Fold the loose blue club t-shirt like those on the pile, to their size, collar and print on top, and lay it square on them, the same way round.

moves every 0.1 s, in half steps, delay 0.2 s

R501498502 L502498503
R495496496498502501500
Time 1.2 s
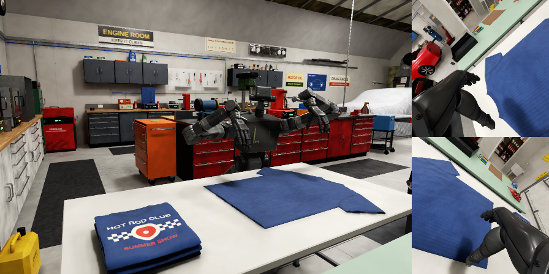C509 R547562594500600500536500407096t515488623i521606624m504606625r487607622l472604602e476556638 L651544615500600500464500593096t515512623i521394624m504394625r487393622l472396602e703522683

R484494485498508501500
R473492473497512502500
R467492465497514502500 L500498503
R461492461497516502500
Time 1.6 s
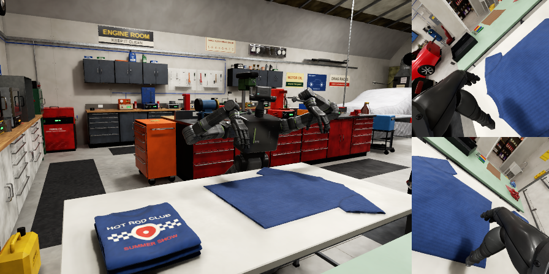C509 R544561591499600499531499405096t515488623i521606624m504606625r487607622l472604602e475556638 L652544615500600500464500593096t515512623i521394624m504394625r487393622l472396602e703522683

R458490456495518504500
R454488452494520505500
R452488448494522505500
R450488445494524505500
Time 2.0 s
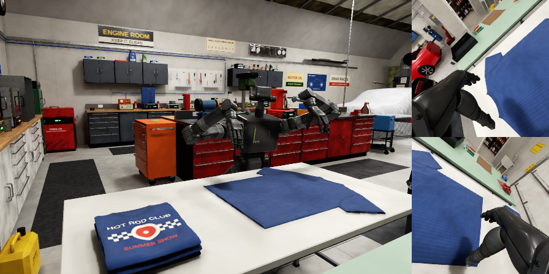C509 R535560581497600497519497402096t515488623i521606624m504606625r487607622l472604602e475556639 L651544615500600500464500593096t515512623i521394624m504394625r487393622l472396602e703522683

R446488443494524505500
R443488440494524505500
R442488438492524503500
R442488438492524503500
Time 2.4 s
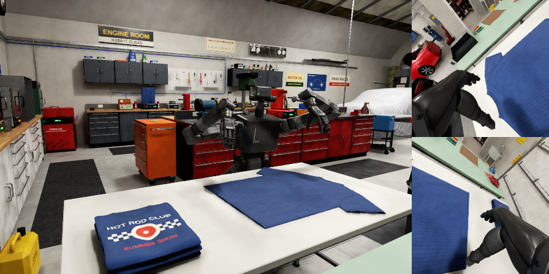C509 R525558570494600494504494400096t515488623i521606624m504606625r487607622l472604602e476556638 L651544615500600500464500593096t515512623i521394624m504394625r487393622l472396602e703522683

R443486440494526505500
R443486440494526505500
R445486439492524506500
R446488440492524506500
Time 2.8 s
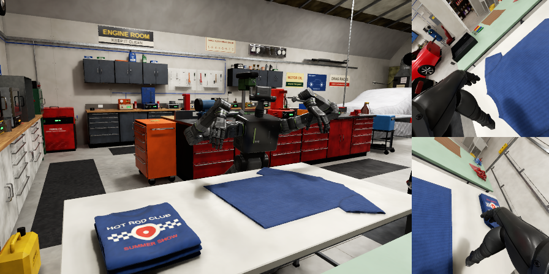C509 R511556555490599491484490402096t515488623i521606624m504606625r487607622l472604602e480556633 L651544615500600500464500593096t515512623i521394624m504394625r487393622l472396602e703522683

R448488444494524505500
R451488447494522505500
R453488450494520505500
R457488455494518505500
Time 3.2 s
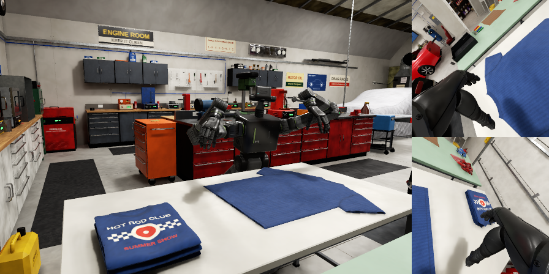C509 R500554542485598490469486406096t515488623i521606624m504606625r487607622l472604602e485554628 L651544615500600500464500593096t515512623i521394624m504394625r487393622l472396602e703522683

R462488459495518504500
R468490464495516504500
R472492469495514504500e519480486
R480494480e510482493
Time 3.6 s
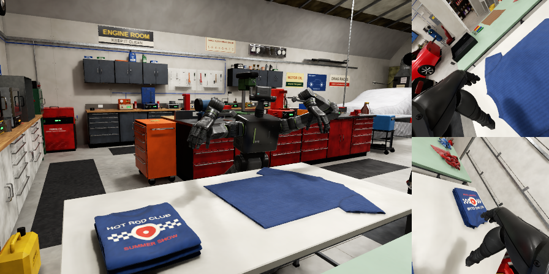C509 R492553533482598489457482411096t515488623i521606624m504606625r487607622l472604602e491552624 L651544615500600500464500593096t515512623i521394624m504394625r487393622l472396602e703522683

Re502490499
hold
R502496503
hold
